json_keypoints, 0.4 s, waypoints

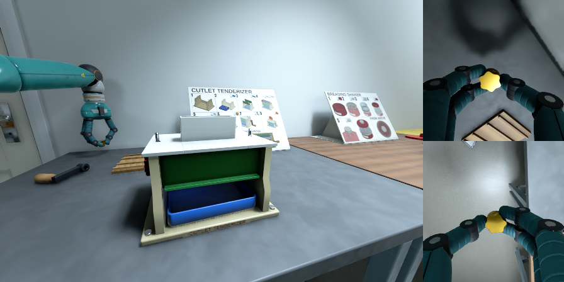R 431 -217 202, -1 0 -100, 80 60 -1, 14, tips 0 -16 144, 12 15 146, -12 15 146. L 443 667 54, 1 0 -100, 100 -2 1, 12, tips 0 14 144, 12 -17 146, -12 -13 146. Base. Head 29 14. Camera 189 45 188, 85 47 -24, 49 -87 0
{"right": {"points": [432.6, -216.5, 322.1, 417.8, -227.0, 202.3, 444.8, -206.7, 202.0], "thumb": [0.0, -15.8, 144.1], "index": [11.5, 14.8, 145.8], "middle": [-11.5, 15.5, 145.7]}, "left": {"points": [442.7, 666.4, 173.8, 459.2, 666.6, 53.9, 427.7, 667.3, 53.7], "thumb": [0.0, 13.7, 144.3], "index": [11.5, -17.4, 146.5], "middle": [-11.5, -12.7, 145.7]}, "base": [0.0, 0.0, 0.000], "head": [0.510, 0.244]}

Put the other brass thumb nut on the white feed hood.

{"right": {"points": [432.8, -216.4, 322.5, 423.4, -222.9, 202.6, 439.3, -210.7, 202.4], "thumb": [0.0, 6.3, 133.1], "index": [11.5, -3.2, 137.8], "middle": [-11.5, -4.4, 136.7]}, "left": {"points": [442.6, 666.2, 173.5, 453.1, 666.7, 53.6, 433.1, 667.1, 53.5], "thumb": [0.0, -9.6, 131.9], "index": [11.5, 5.1, 137.0], "middle": [-11.5, 4.6, 138.0]}, "base": [1.0, -3.1, 0.006]}
